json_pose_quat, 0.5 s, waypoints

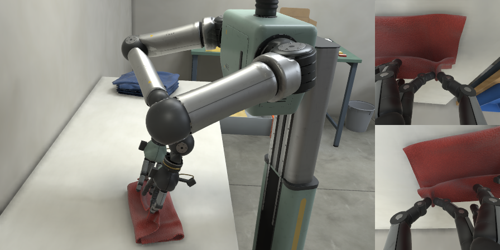R 394 -96 888, 33 -2 -94, 9 100 1, 1, tips 0 -21 144, 23 77 145, 0 -2 144, -23 77 145. L 391 91 895, 34 0 -94, 7 100 2, 1, tips 0 7 144, 23 -78 145, 0 -11 145, -23 -78 145. Base. Camera 548 1070 1625, -23 -88 -41, -97 23 5
{"right": {"position": [0.394, -0.096, 0.888], "rotation": [0.168, 0.045, 0.985, -0.003], "gripper": 0.001, "thumb": [0.000, -0.021, 0.144], "index": [0.023, 0.077, 0.145], "middle": [0.000, -0.002, 0.144], "ring": [-0.023, 0.077, 0.145]}, "left": {"position": [0.391, 0.091, 0.895], "rotation": [0.174, 0.039, 0.984, 0.005], "gripper": 0.001, "thumb": [0.000, 0.007, 0.144], "index": [0.023, -0.078, 0.145], "middle": [0.000, -0.011, 0.145], "ring": [-0.023, -0.078, 0.145]}, "base": [0.000, 0.000, 0.000]}

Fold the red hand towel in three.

{"right": {"position": [0.359, -0.095, 0.857], "rotation": [0.174, 0.045, 0.984, -0.002], "gripper": 0.000, "thumb": [0.000, 0.003, 0.133], "middle": [0.000, -0.033, 0.120], "ring": [-0.023, 0.078, 0.145]}, "left": {"position": [0.355, 0.094, 0.860], "rotation": [0.176, 0.037, 0.984, 0.005], "gripper": 0.000, "thumb": [0.000, -0.017, 0.130], "index": [0.023, -0.077, 0.145], "middle": [0.000, 0.024, 0.122], "ring": [-0.023, -0.077, 0.145]}}
